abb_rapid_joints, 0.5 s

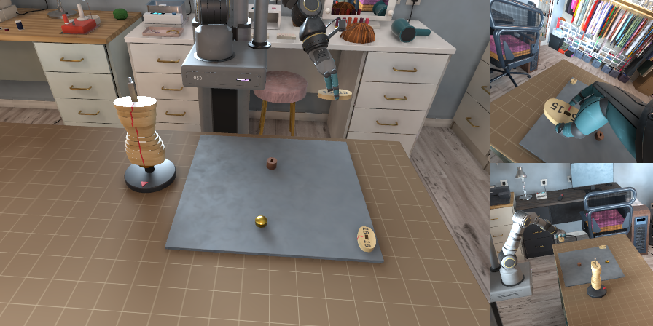R joints -14 25 38 110 -79 26 118, 426 366 185, 0 39 -92, 100 1 0, 23, tips 13 14 105, 13 63 105, 5 37 54. Torso joints 515. Base. Camera 1208 183 549, -79 -5 -62, -7 100 1
MoveAbsJ [-13.6,25.4,38.3,109.9,-79.4,26.0,118.1], vmax, fine, tool0;
g_MoveTo 23.2;
Set_thumb [12.8,14.2,104.5];
Set_index [13.2,63.1,105.3];
Set_middle [5.3,36.8,54.4];
Set_torso [515.2];
Set_base [0.0,0.0,0.0];

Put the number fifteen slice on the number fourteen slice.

MoveAbsJ [15.0,9.2,56.3,107.6,-32.0,28.1,68.3], vmax, fine, tool0;
g_MoveTo 8.7;
Set_thumb [14.1,31.3,101.3];
Set_index [15.0,46.8,102.3];
Set_middle [5.3,37.3,53.5];
Set_base [-0.1,-0.2,0.0];
